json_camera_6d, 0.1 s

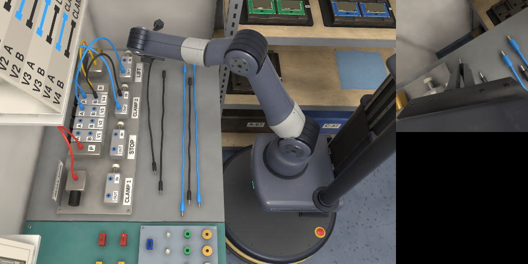R -157 -277 1313, 7 -2 100, 97 23 -7, 11. Base. Camera 1073, 4 -48 -88
{"arm": {"position": [-0.157, -0.277, 1.313], "rotation": [0.227, -0.973, -0.039, 0.971, 0.229, -0.068], "gripper": 0.011}, "base": [0.000, 0.000, 0.000]}

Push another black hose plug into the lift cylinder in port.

{"arm": {"position": [-0.168, -0.282, 1.301], "rotation": [0.352, -0.930, 0.105, 0.932, 0.339, -0.130], "gripper": 0.000}, "base": [0.000, 0.000, 0.000]}
